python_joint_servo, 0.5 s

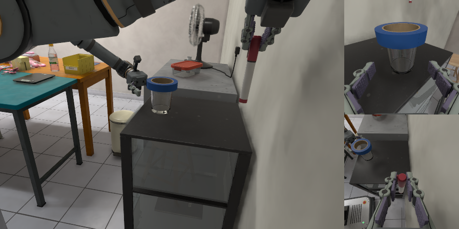R joints 43 -10 72 42 -96 118, 630 37 297, 14 77 -62, 99 -17 0, 18. L joints -13 44 53 145 -77 54, 397 405 57, 63 -75 -18, -77 -64 0, 104. Torso joints 878. Camera 479 -399 329, 0 91 -41, 100 2 6
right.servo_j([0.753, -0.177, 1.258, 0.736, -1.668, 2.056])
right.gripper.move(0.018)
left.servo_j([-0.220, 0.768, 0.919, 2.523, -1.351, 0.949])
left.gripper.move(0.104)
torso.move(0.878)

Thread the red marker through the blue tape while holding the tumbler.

right.servo_j([0.757, -0.173, 1.252, 0.739, -1.667, 2.053])
right.gripper.move(0.000)
left.servo_j([-0.210, 0.751, 0.933, 2.504, -1.331, 0.956])
